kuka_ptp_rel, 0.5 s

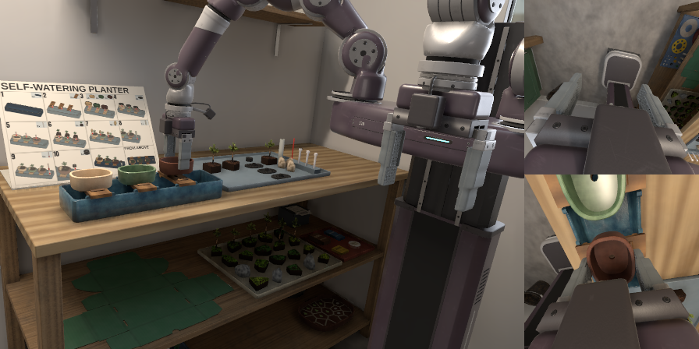R joints 50 44 31 75 1 30 -50, 343 -526 105, 1 0 -100, -1 -100 0, 69. L joints -4 14 20 117 0 30 4, 379 167 251, 0 0 -100, 0 -100 0, 94. Torso joints 842. Base. Camera 850 383 380, -65 -71 -27, -76 65 10

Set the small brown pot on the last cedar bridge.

R: PTP_REL {A1 0.07, A2 1.96, A3 0.30, A4 -1.16, A5 0.03, A6 -1.09, A7 -0.10}
R: GRIP(64.7)
